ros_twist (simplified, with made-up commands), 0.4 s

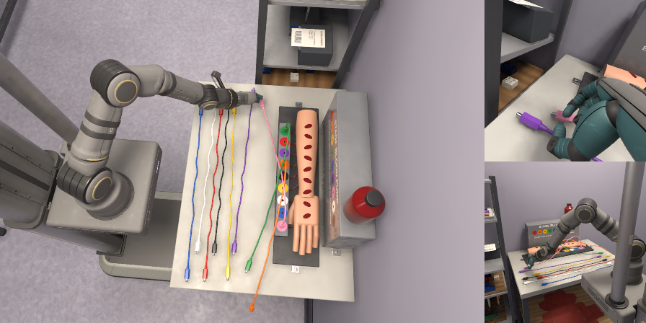R 454 400 854, 12 46 -88, 99 -4 12, 6, tips 15 26 90, 15 53 92, 5 37 62. Base. Camera 483 -229 1901, -4 35 -94, 100 8 -1

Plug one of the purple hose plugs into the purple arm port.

twist: {linear: {x: -0.001, y: 0.000, z: 0.001}, angular: {x: 0.02, y: 0.00, z: -0.01}}
gripper: {position: 0.006}
thumb: {thumb_x: 0.000, thumb_y: 0.000, thumb_z: 0.000}
index: {index_x: 0.000, index_y: 0.000, index_z: 0.000}
middle: {middle_x: 0.000, middle_y: 0.000, middle_z: 0.000}
cmd_vel: {linear: {x: 0.000, y: 0.000}, angular: {z: 0.000}}
